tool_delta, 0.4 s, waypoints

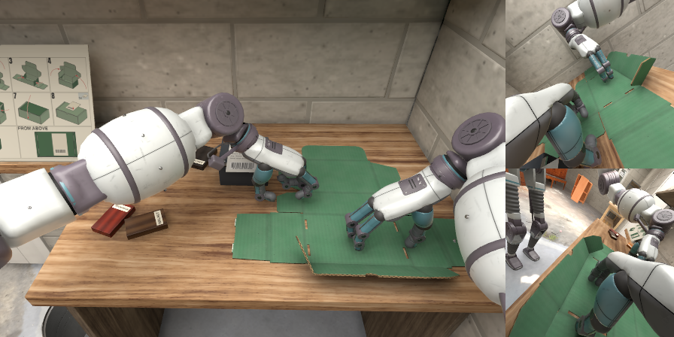R 261 536 404, 0 100 1, -100 0 2, 83, tips 22 6 153, 31 110 155, 7 109 154. L 72 541 527, 14 99 -1, -99 14 4, 25, tips 24 -26 133, 25 -89 136, 9 -54 93. Base. Camera 1379, -1 65 76, 100 1 0

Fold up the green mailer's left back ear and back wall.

R500500514503500502501t499500500i499499500m499501501 L500500521500500500501t500501500i500500500m500500499 B500500500
